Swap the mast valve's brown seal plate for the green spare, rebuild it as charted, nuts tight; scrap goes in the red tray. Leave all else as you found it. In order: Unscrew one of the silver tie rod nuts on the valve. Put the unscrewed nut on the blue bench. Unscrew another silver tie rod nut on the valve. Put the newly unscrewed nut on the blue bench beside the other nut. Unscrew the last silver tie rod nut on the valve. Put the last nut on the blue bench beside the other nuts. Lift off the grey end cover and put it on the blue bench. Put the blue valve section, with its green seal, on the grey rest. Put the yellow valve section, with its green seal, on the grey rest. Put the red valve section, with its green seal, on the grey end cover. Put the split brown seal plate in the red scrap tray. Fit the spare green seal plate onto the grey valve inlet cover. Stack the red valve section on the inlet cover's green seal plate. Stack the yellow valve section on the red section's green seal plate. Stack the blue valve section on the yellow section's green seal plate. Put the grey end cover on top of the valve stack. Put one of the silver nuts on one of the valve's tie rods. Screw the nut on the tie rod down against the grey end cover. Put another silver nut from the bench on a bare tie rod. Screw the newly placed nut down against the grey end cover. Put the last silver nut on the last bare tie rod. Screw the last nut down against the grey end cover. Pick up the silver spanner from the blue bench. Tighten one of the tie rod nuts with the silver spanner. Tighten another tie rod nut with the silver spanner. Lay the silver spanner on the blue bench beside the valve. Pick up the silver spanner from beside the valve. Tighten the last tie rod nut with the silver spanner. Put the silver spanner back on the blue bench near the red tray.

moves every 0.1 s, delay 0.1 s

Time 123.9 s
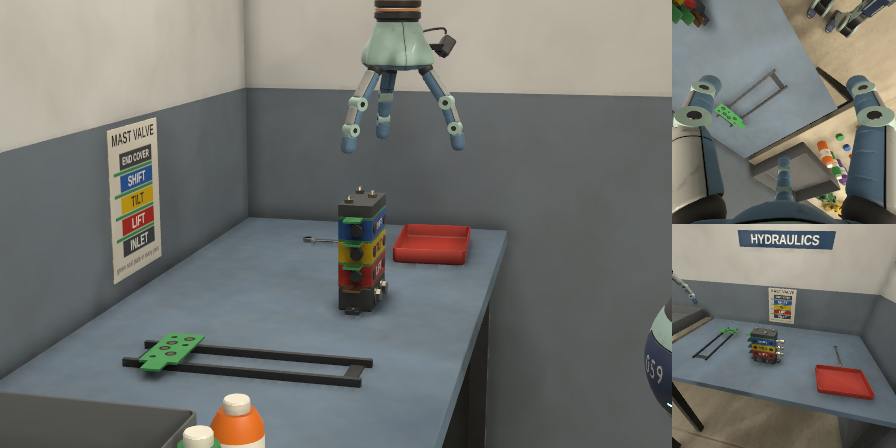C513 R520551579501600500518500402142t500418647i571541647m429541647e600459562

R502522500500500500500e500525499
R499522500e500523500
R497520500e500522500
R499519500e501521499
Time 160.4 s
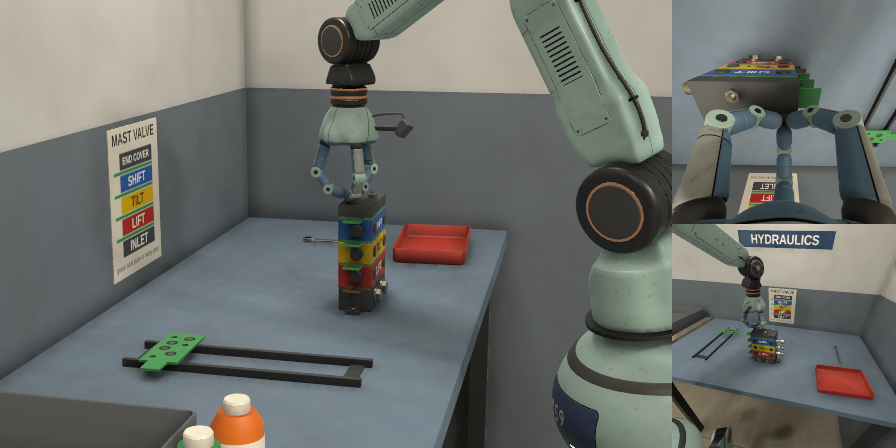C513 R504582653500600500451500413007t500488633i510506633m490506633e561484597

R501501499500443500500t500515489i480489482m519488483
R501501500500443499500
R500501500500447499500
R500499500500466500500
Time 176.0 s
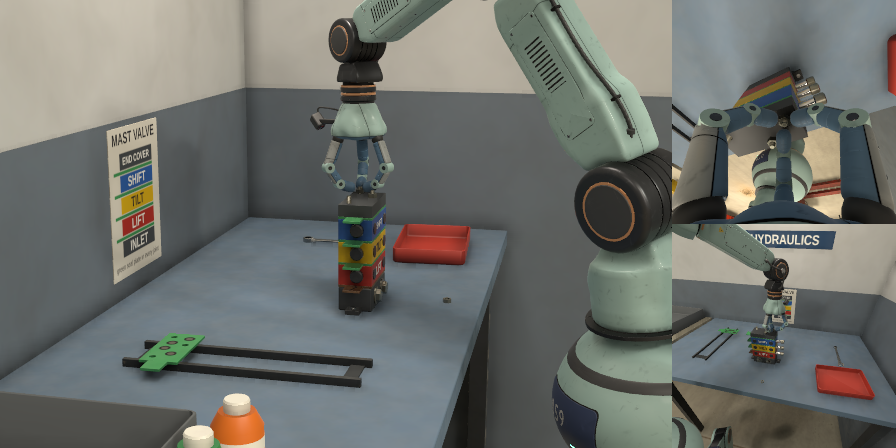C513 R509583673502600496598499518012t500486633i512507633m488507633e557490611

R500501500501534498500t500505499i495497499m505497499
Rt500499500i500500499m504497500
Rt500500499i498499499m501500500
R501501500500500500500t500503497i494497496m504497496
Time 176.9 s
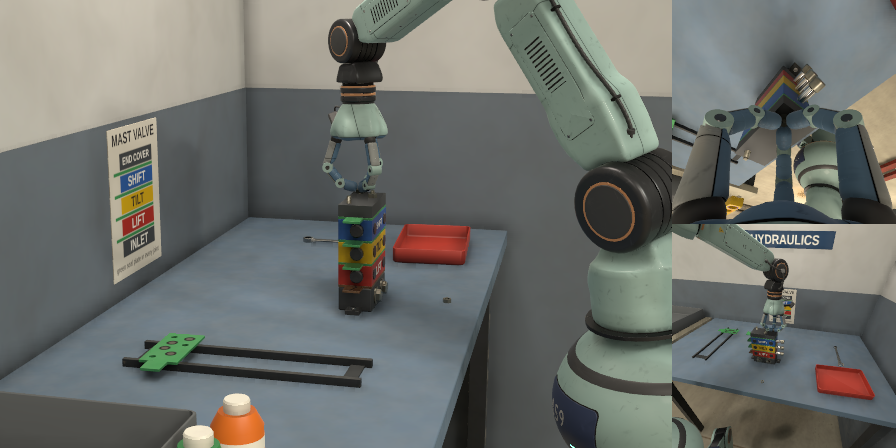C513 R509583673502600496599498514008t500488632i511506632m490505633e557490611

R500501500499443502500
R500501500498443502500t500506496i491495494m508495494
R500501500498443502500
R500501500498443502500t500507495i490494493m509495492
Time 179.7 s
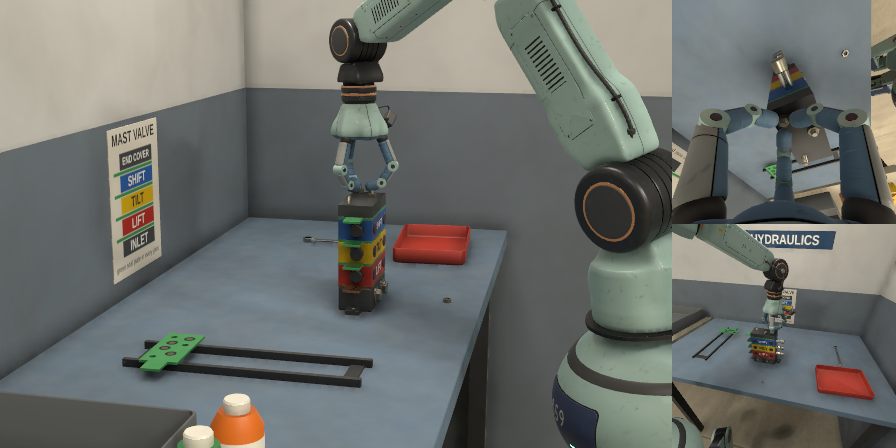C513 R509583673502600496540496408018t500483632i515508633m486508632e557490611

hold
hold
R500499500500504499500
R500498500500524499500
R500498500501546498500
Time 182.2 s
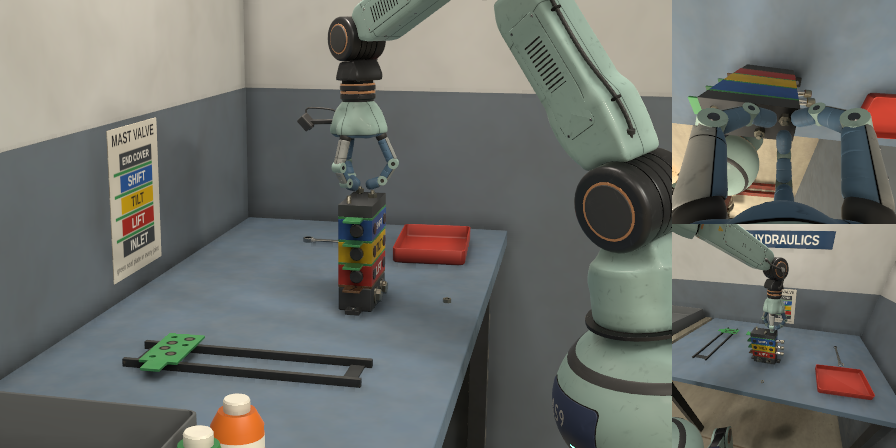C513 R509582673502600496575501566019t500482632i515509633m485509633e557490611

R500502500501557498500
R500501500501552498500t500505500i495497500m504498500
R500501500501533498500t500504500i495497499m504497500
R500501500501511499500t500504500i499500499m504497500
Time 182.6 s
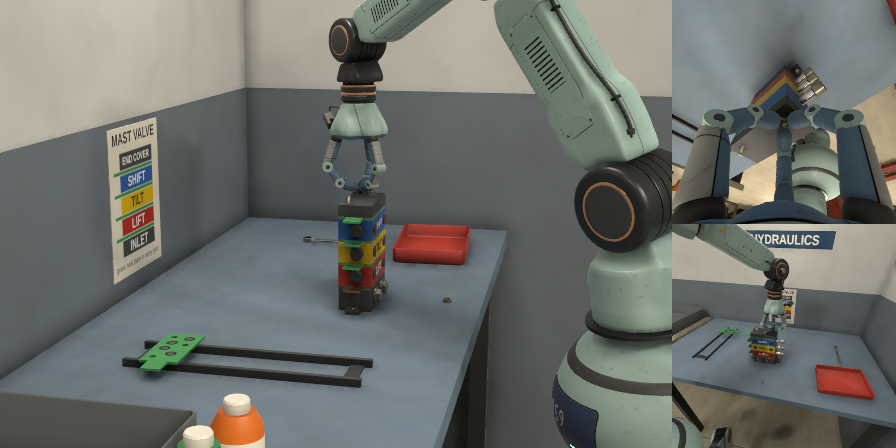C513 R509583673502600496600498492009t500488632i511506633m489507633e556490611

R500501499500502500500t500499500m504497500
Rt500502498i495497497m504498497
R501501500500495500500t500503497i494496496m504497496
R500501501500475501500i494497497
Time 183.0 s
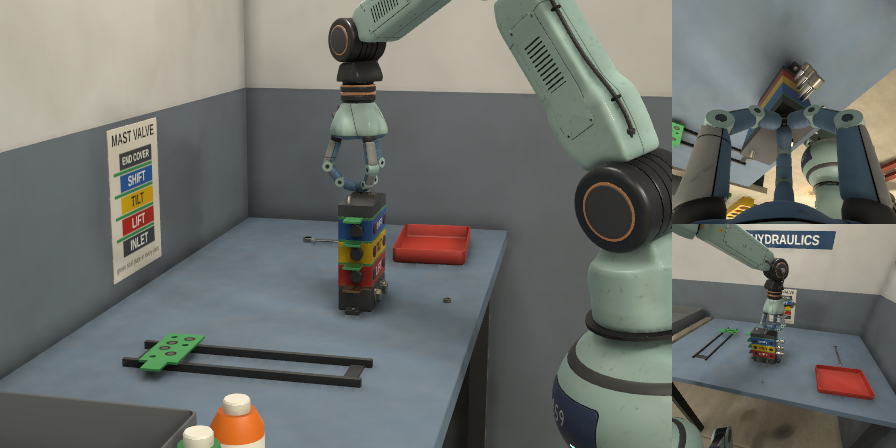C513 R509583673502600496599497489007t500488632i511506633m491505633e557490611

R500501500499454502500
R500501500498444502500t500505497i493496496m506497496
R500501500499443502500m506497495
R500501500499444502500t500506497i492495495m507496495
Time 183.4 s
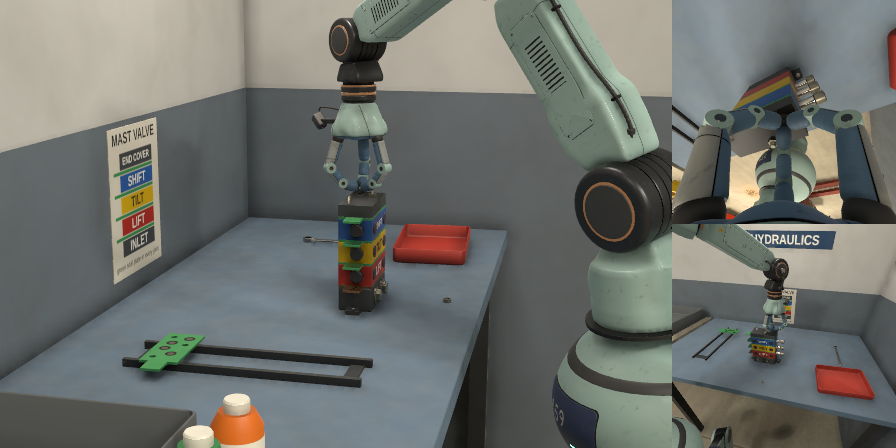C513 R509583674502600496584500554007t500488632i510506632m490505633e557490611

R500501500498443502500
R500501500498442502500t500507496i491494494m509495494
R500501499499442502500t500507495i490493493m509495493
R499501499499443502500t500508494m510495492
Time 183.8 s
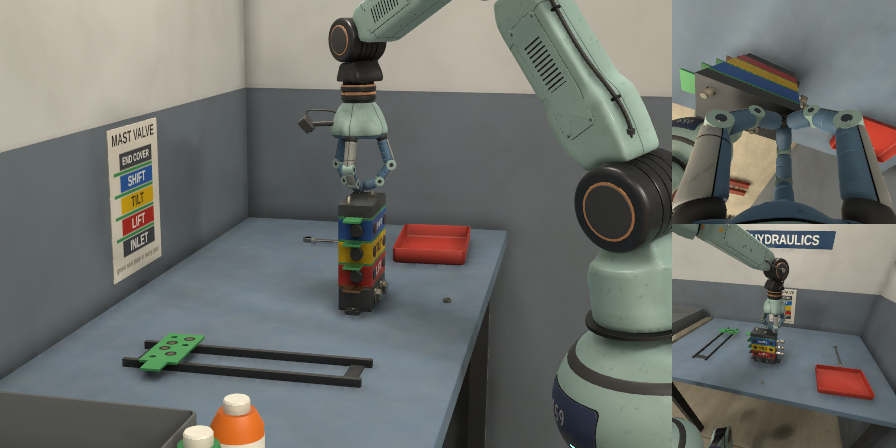C513 R509583674502600496513504599007t500488633i511506633m490505633e557490611

R500501499498442502500i489492492m511494491
R500501499498442502500
R500501499498443502500t500509493i487491490m512493490
R500501499498443502500
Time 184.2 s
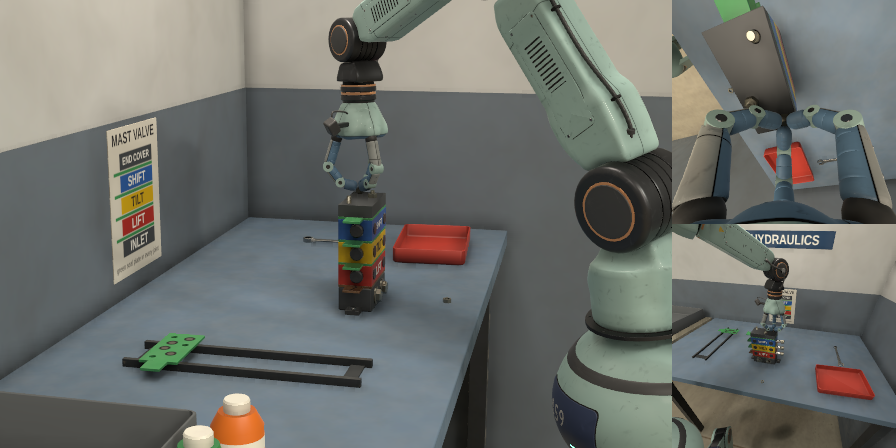C513 R509583674502600496432504573007t500488633i511506633m490506632e557490611

R500501499499444502500t500510492i486491489m513492489
R500501499499443502500
R500501499498442502500t500511492i485490488m515492488
R500501499498442502500
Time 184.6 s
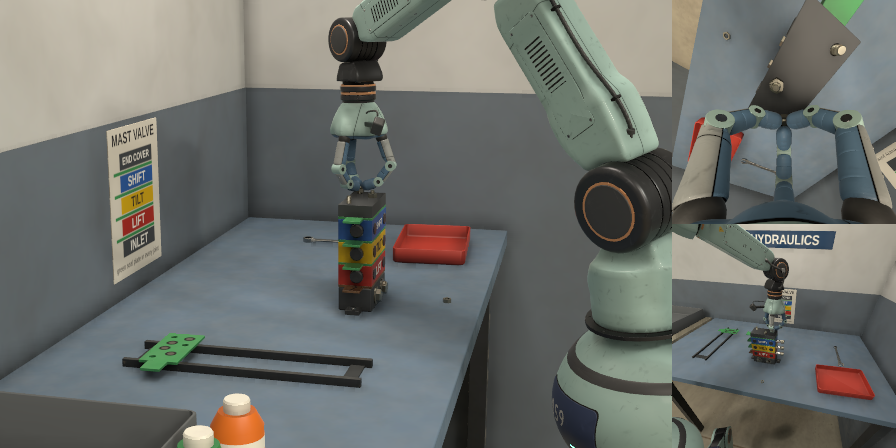C513 R509583674502600496400502496007t500488633i510506633m490506632e556490611

R500501499499443502500t500512491i484489487m516491487
R500501499499442502500t500513490i483489485m516491485
R501501499498443502500
R501501499498443502500i482488484m518490484
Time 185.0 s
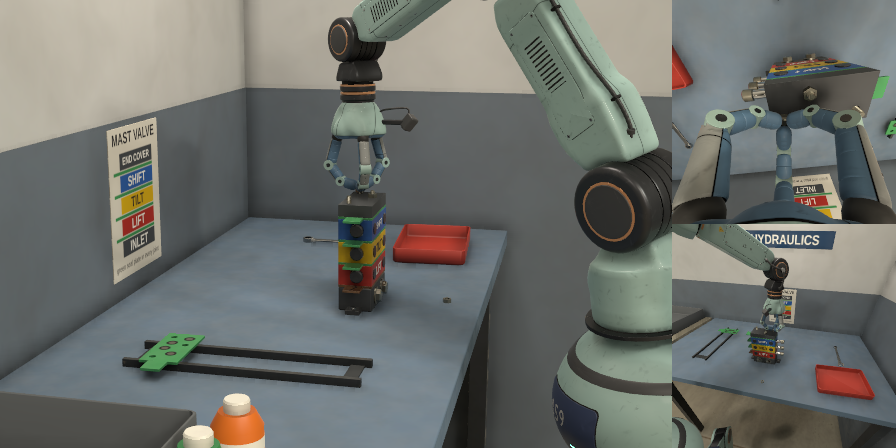C513 R509582674502600496439498421007t500488633i510506633m490506633e556490611

R501501499499443502500t500514489i482488483m518490483
R501501499499443502500
R501501499499447502500t500511492i485490488m514492488
R501501499499468501500t500504497i495496496m505497496
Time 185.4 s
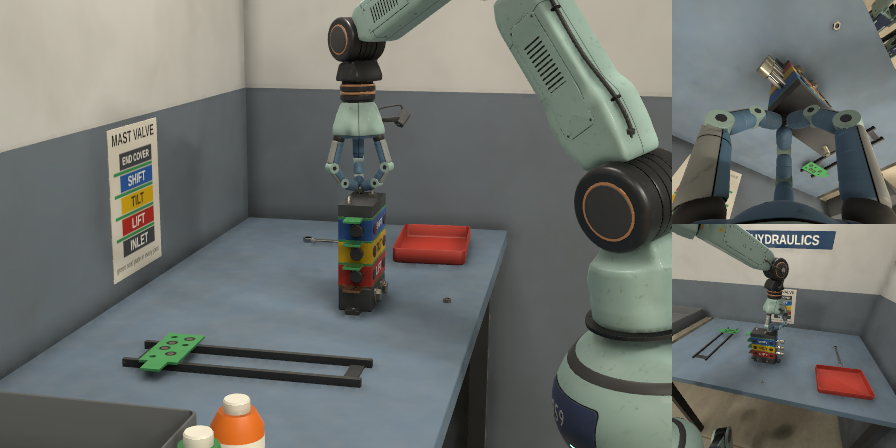C513 R509582674502600496521496402007t500489632i510506633m490506633e557490611

R501501500499489500500t500499500i501500500m499500500
Rt500497500i503502500m497502500
Rt500495500i505503500m495503500
R500500500t500494500i505503500m495503500
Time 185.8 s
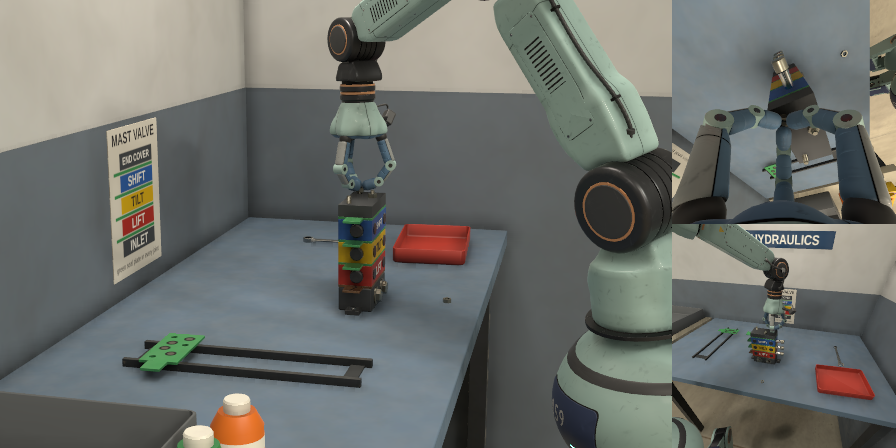C513 R509583673503600496540495408011t500486632i512507633m489506633e556490611

Rt500497500
Ri501501500
hold
R500499500
R500499500500504500500
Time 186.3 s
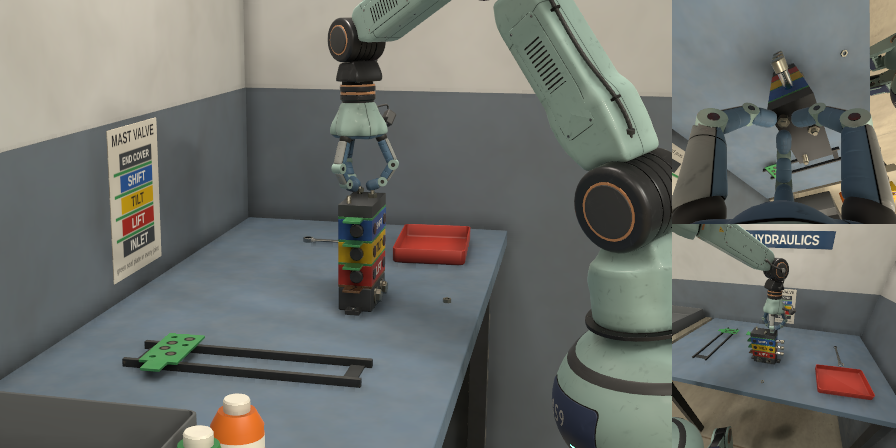C513 R509583673503600496539495408019t500482632i515509633m485509633e556490611

R500499500501524499500
R500498500501546499500
R500499500501555498500
R500500500501557498500
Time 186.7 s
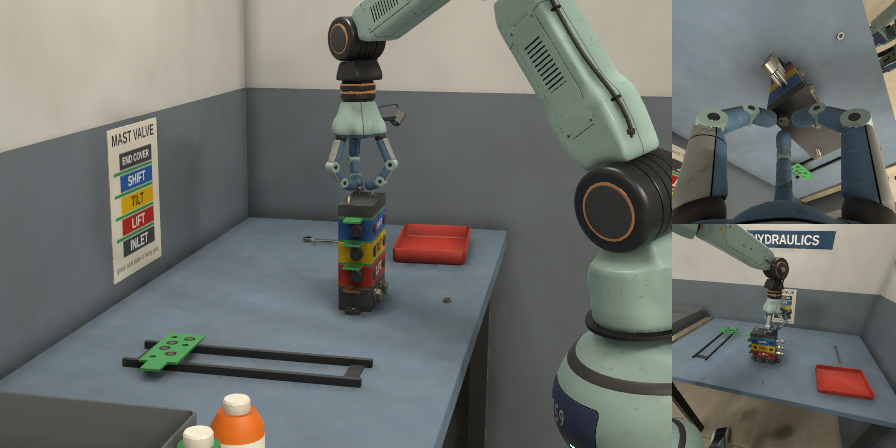C513 R509582673502600496494496400020t500482632i515509633m485509633e557490611

R500500500502558498500
R500500500501558497500
R500500500501557498500i500499500
R500500500501557498500
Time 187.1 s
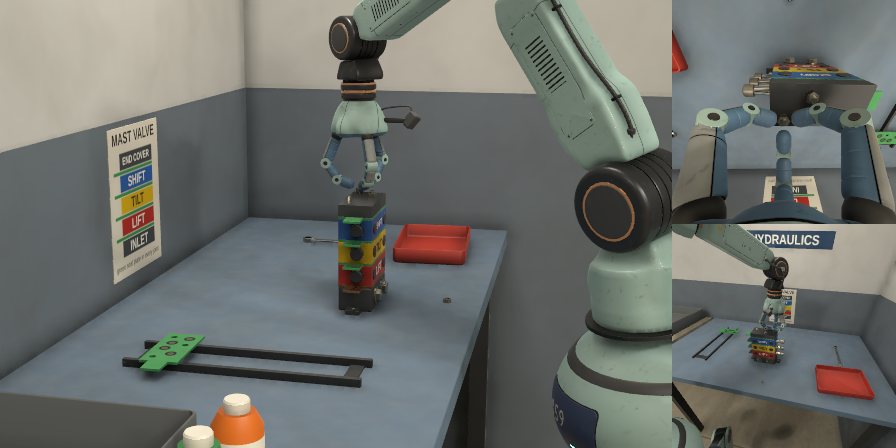C513 R509582673502600496420499440020t500482632i515509633m485509633e557490611

R500500500501558498500
R500500500501556498500
R500500500501557498500
R500500500501556498500
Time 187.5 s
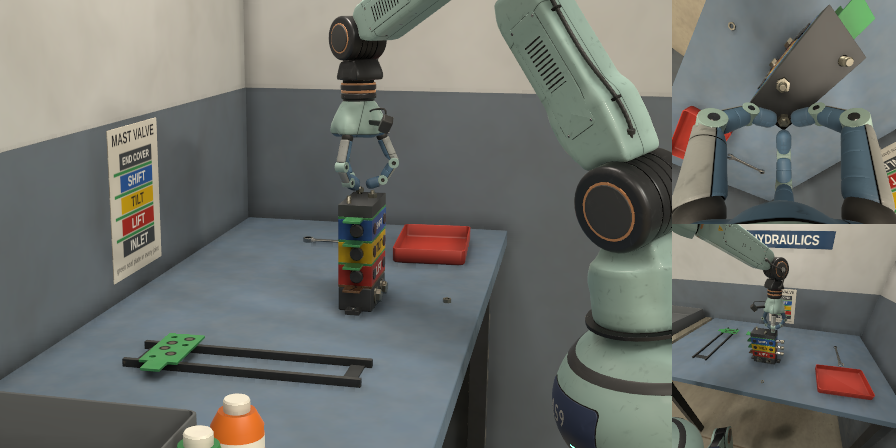C513 R509582673502600496403503523019t500482632i515508633m485509633e557490611

R500500500501557497500
R500500500501557497500
R500500500502558498500
R500500500502558498500
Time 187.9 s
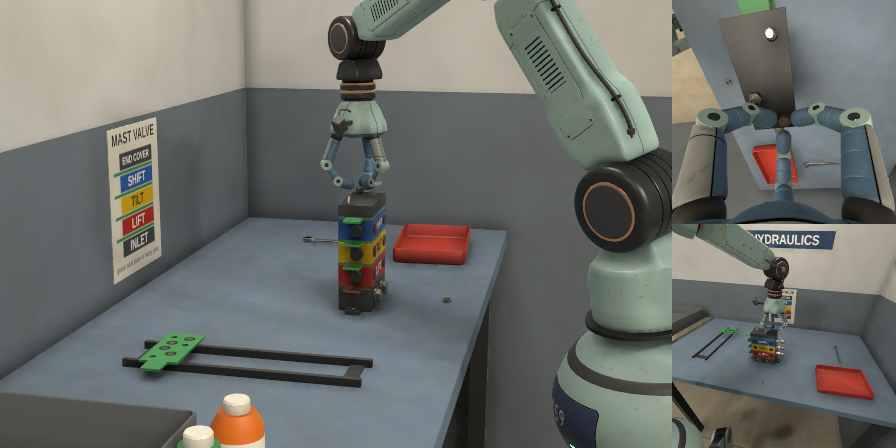C513 R509582673503600496455505589019t500482632i515508633m485509633e557490611

R500500500501558498500
R500500500501556498500
R500500500501557498500
R500500500502557498500
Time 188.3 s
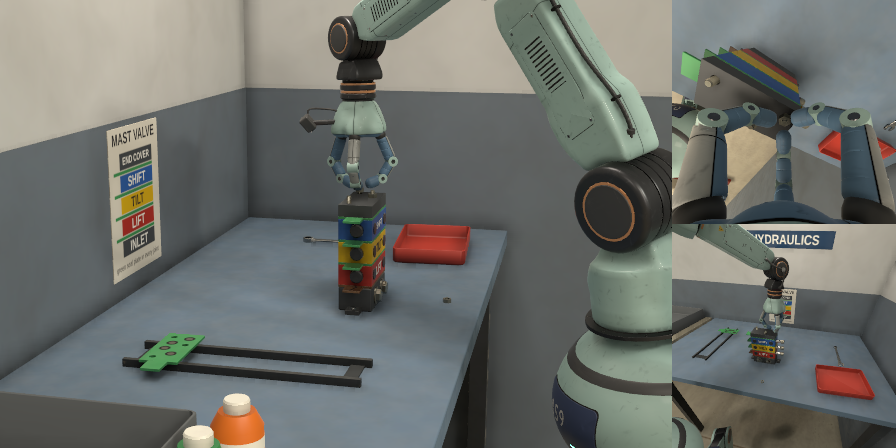C513 R509582673502600496540503591019t500482632i515508633m485509633e557490611

R500501500502557498500
R500501500501557498500t500505500i495498500m504498500
R500502500501557498500
R500502500501553498500t500505500i495498500m504498500
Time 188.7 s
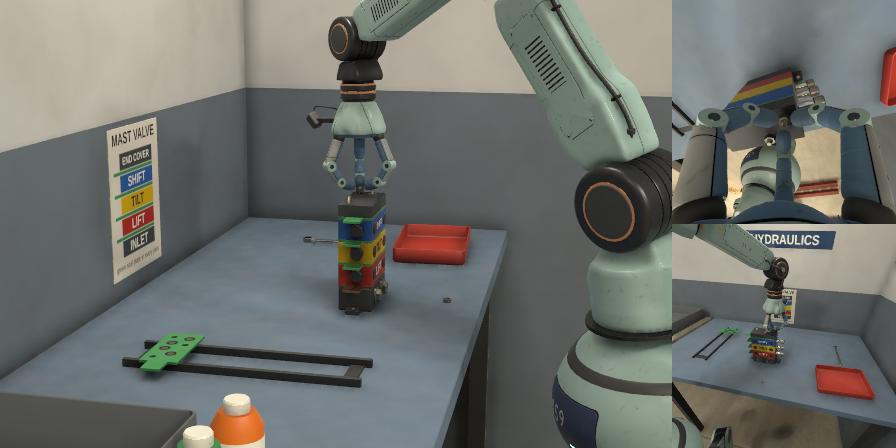C513 R509582674502600496596499528015t500485632i513508633m486508633e557490611

R500501499501533499500t500504500i495497500m504498500
Rt500504500i498498500m504498500
Rt500499500i500500499m504497500
Rt500500499i498499498m501500499
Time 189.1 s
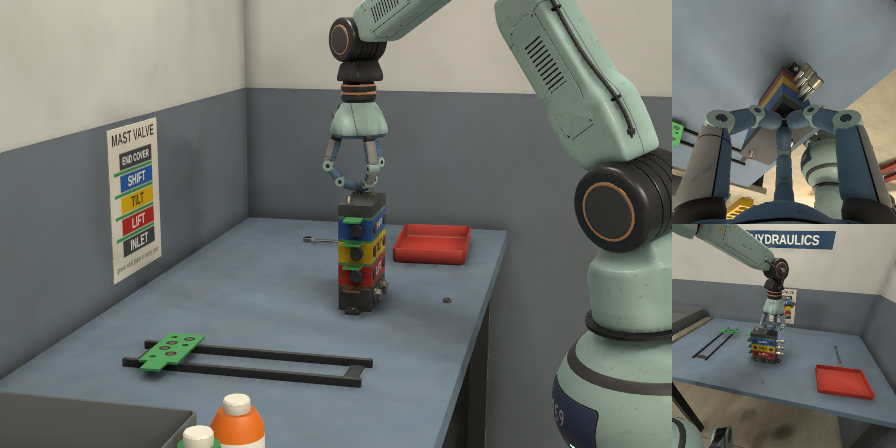C513 R509582673502600496599498488008t500488633i511506634m490506633e557490611

R500501500500496500500t500504497i493496495m505497496
R500501501499476500500i493496497
R500501500499454501500
R500501500499444502500t500505497i493496496m506497496
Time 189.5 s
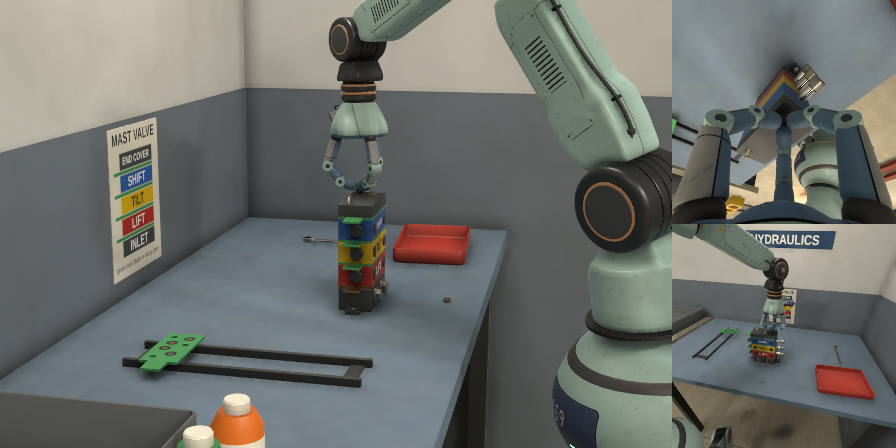C513 R509582673502600496599498513007t500488633i510506633m490505633e557490611

R500501500498442502500i493495495m507496495
R500501500498442502500t500506497i492495495
R500501500498443502500t500507496i491494494m508496494
R500501499499442502500m509495493
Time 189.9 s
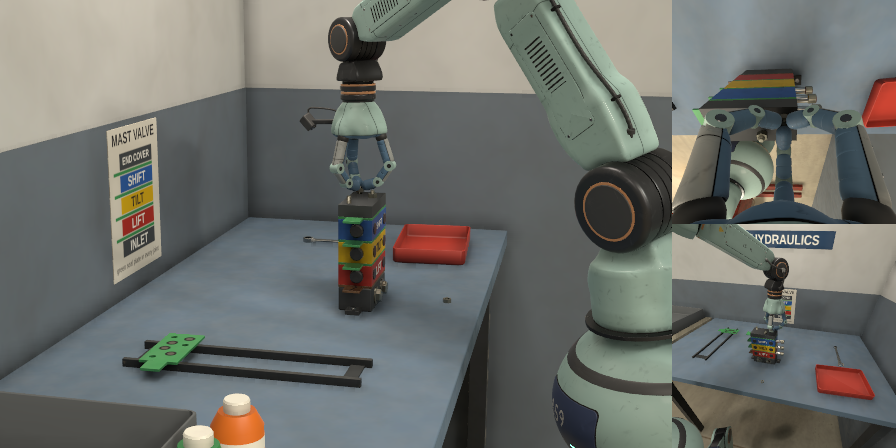C513 R509582674502600496554502584007t500488633i510506633m490505633e556490611

R500501499499443503500t500508495i490493493
R500501499498442502500m510494492
R500501499498442502500t500508494i489492492m511493491
R500501499498441502500t500509493i488492491m512493490
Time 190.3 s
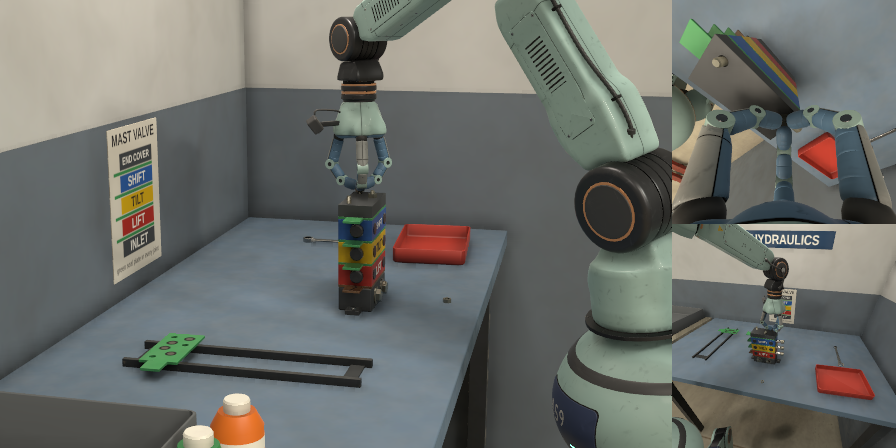C513 R509582674502600496470504595007t500489633i510506633m490506633e557490611

R500501499499443502500
R500501499499442502500t500510493i487491490m513492489
R500501499498442502500
R500501499498442502500t500511492i486490489m514491488
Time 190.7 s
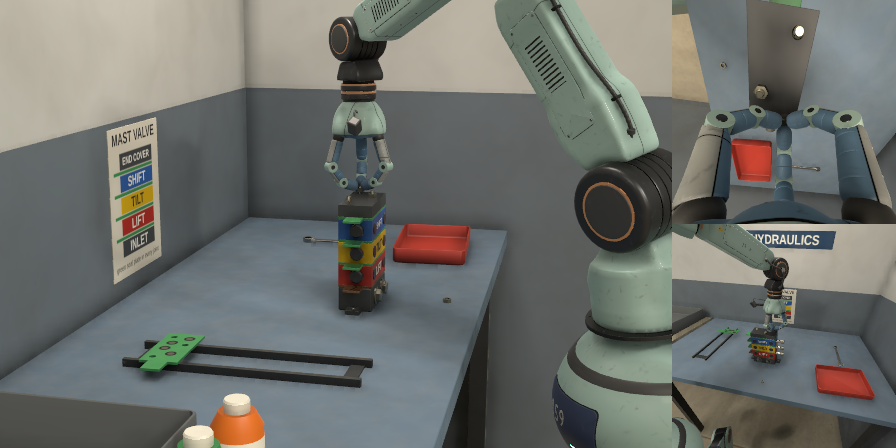C513 R509582674502600496408503539007t500489633i510506633m490506633e557490611

R500501499499442502500i485490487m515491487
R500501499499443502500t500512491i484490487
R500501499498442502500i484489486m516490485
R500501499498442502500t500513490i483489485m517490485
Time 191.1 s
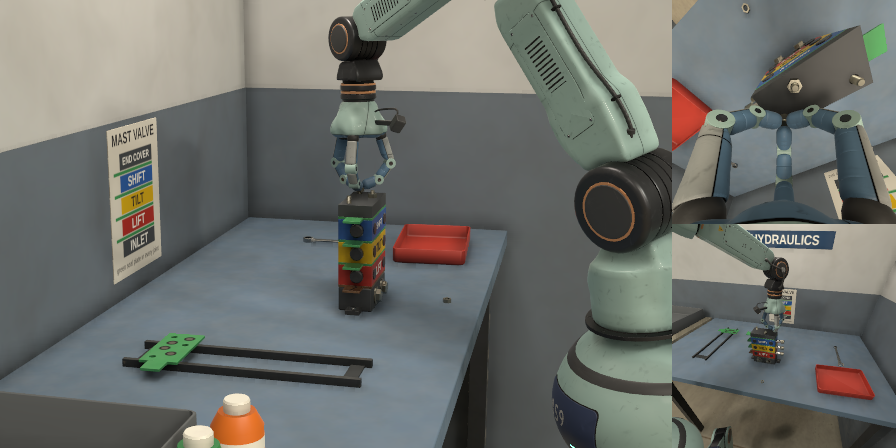C513 R509582674502600496411500454007t500489633i510506634m490506633e557490611

R500501499499443502500
R501501499499442502500t500514489i482488484m518489483
R501501499499441502500
R501501499498442502500t500515489i481487483m519489482
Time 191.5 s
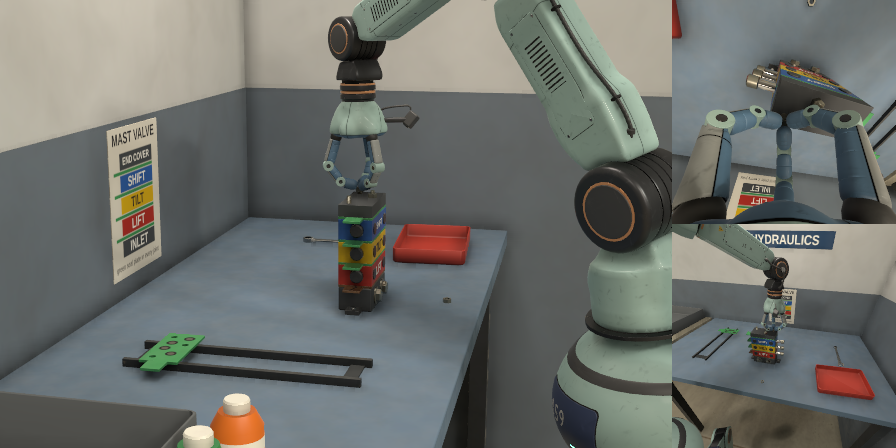C513 R509582674502600496478497402007t500489633i510506634m490506633e557490611

R501501499498447502500t500511492i485490488m515491487
R501501499499466501500t500504497i494496496m506497496
R501501499500488501500t500499500i501500500m499501500
Rt500497500i503502500m497502500
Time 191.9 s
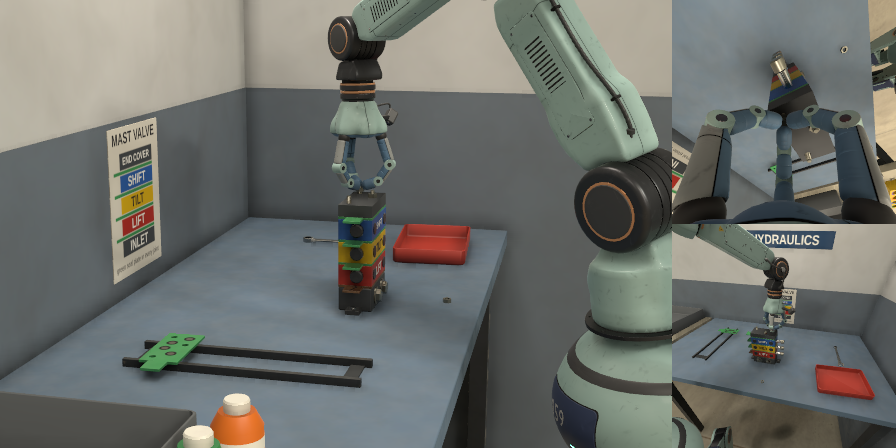C513 R509582673502600496539496408007t500488633i510506634m490505633e557490611

R500501500t500495500i505503500m495503500
Rt500494500i505503500m495503500
Rt500496500
Rt500499500
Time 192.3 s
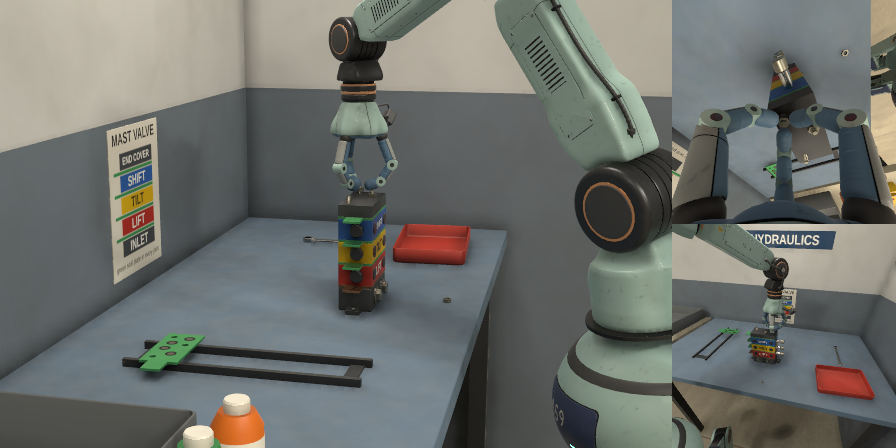C513 R509582673502600496540496408018t500483633i515509633m486508633e557490611

hold
R500499500i500500499
R500499500500504499500
R500498500500524499500
R500498500501546498500
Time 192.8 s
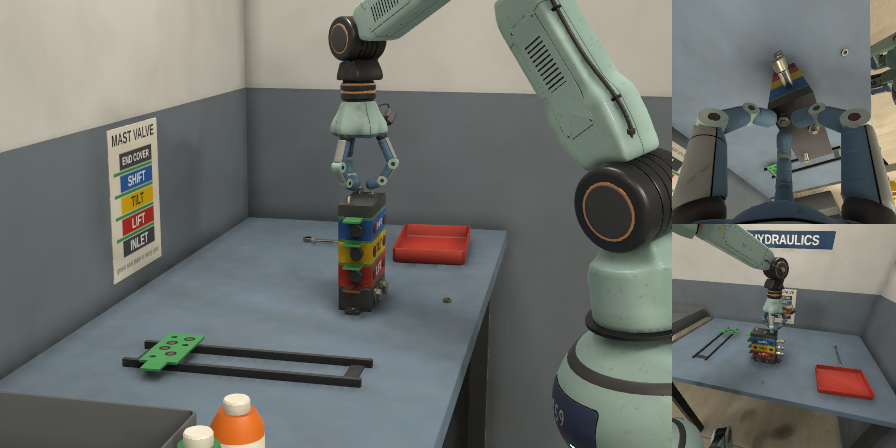C513 R509582673502600496533495406019t500482633i515509632m485509633e557490611

R500499500501556498500
R500500500501557498500
R500500500501557498500
R500500500501557497500
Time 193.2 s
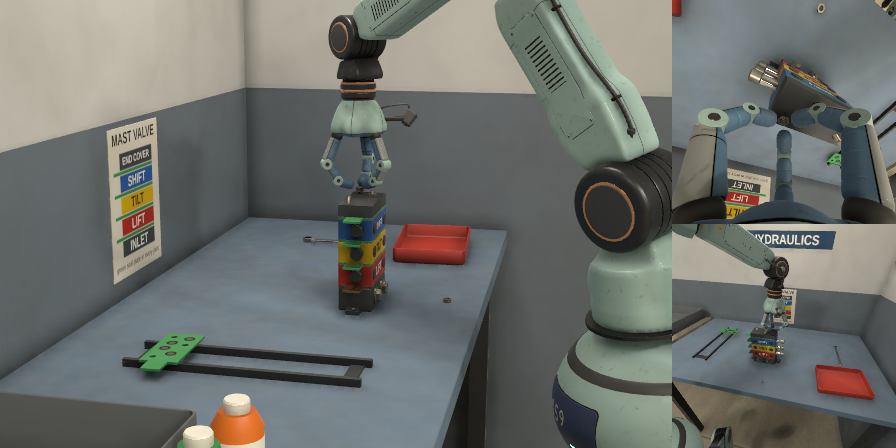C513 R509582673502600496451497413019t500482633i515509632m485509633e557490611

R500500500501556497500
R500500500502557498500
R500500500502557498500
R500500500501558498500
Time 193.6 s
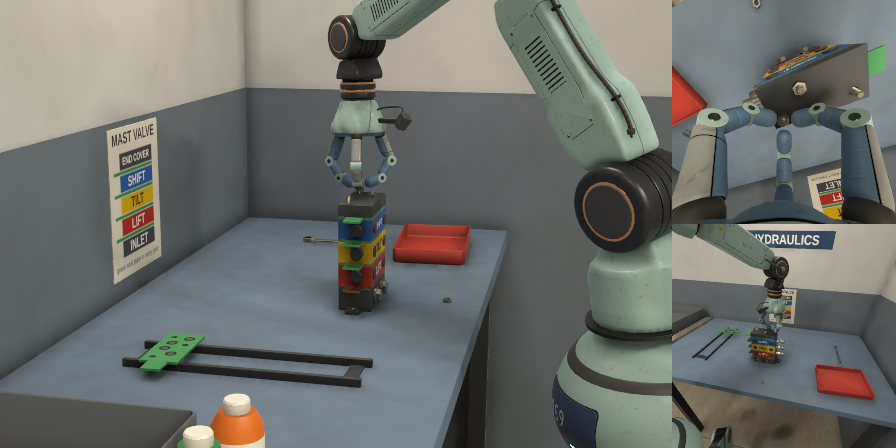C513 R509582673502600496402501479019t500482633i515509632m485509633e557490610

R500500500501558498500
R500500500501557498500
R500500500501557498500
R500500500501557498500
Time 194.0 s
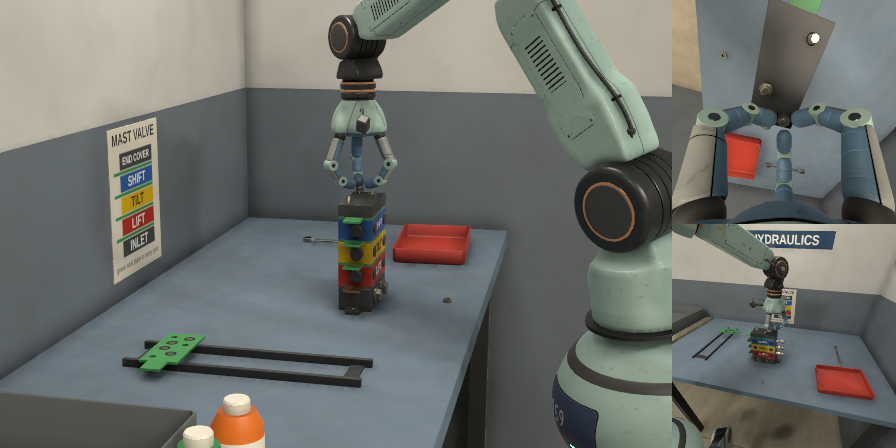C513 R509582673502600496422504562019t500482633i515509632m485509633e557490611

R500500500501557498500
R500500500501557498500
R500500500501558498500
R500500500501558498500
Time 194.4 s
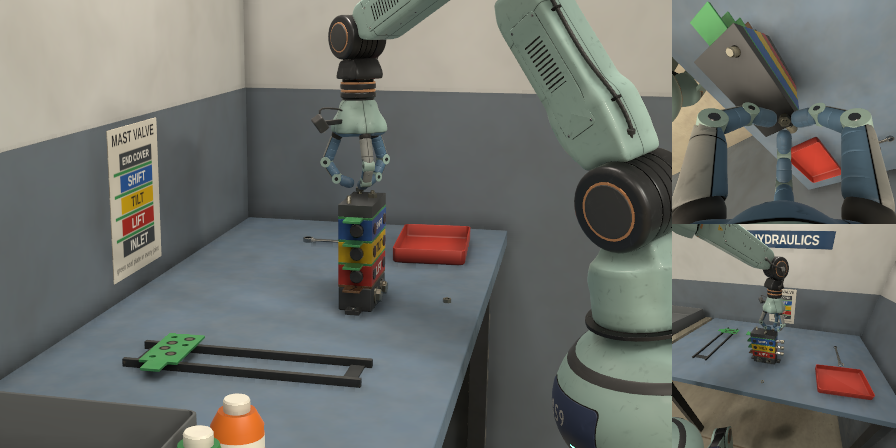C513 R509582673502600496498504600019t500482633i515509632m485509633e557490611

R500500500501557497500
R500500500502557497500
R500501500502557498500
R500502500501556498500t500505500i496497500m505497500
